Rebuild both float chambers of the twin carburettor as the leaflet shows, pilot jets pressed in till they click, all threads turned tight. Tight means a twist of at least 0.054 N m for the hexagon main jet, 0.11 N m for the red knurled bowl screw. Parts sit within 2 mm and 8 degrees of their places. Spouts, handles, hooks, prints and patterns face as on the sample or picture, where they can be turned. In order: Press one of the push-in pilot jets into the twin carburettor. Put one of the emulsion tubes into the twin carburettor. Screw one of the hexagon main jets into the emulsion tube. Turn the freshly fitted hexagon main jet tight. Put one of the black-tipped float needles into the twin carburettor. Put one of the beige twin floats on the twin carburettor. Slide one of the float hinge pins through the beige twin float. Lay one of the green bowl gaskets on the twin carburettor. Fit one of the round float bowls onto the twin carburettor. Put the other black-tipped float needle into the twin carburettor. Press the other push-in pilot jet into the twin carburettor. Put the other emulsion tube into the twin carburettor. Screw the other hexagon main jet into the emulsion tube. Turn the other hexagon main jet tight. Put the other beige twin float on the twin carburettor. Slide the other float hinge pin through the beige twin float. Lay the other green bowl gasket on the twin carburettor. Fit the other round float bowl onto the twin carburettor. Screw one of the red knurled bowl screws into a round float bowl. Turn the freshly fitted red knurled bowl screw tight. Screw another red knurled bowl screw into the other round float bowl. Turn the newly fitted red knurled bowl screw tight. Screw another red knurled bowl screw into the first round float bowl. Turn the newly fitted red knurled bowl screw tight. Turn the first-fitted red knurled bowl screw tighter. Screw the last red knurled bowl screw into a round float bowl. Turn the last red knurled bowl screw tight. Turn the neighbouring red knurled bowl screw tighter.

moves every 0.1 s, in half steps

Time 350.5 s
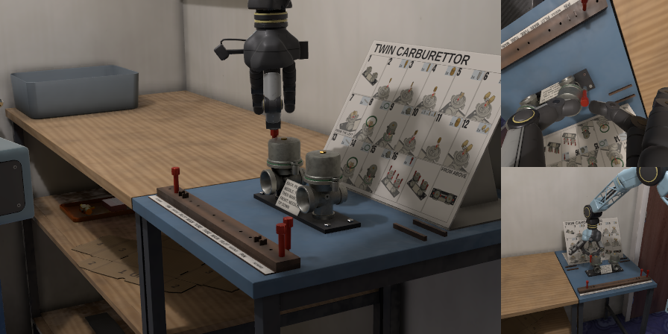C513 R514570624500600500494500600013t500481658i530623658m500517660r470625657e445433558

R500500500499396502500
R500500500500396500500
R501500498500394500500
R501498498500394500500e534494473
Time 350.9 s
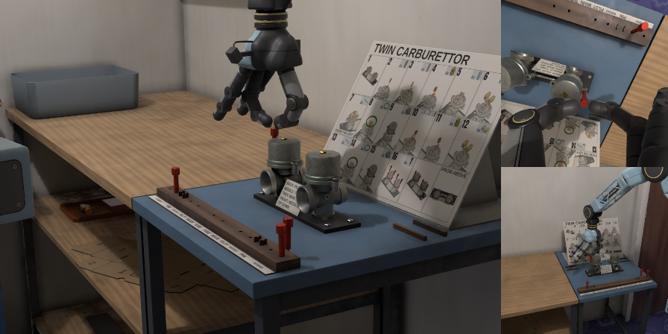C513 R513570624499600500429500570013t500481658i530623658m500517660r470625657e453431553

R500500500500394500500
R499500502500394500500
R500502500500394500500
R501504498500394500500
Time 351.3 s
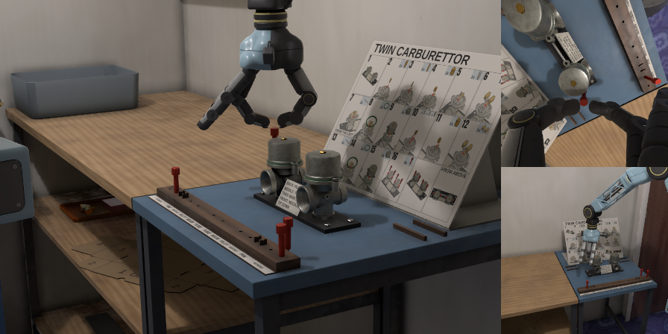C513 R514570624500600500400500503013t500481658i530623658m500517660r470625657e460431548

R500508500499402502500e536506480
R500506500499438502500
hold
hold
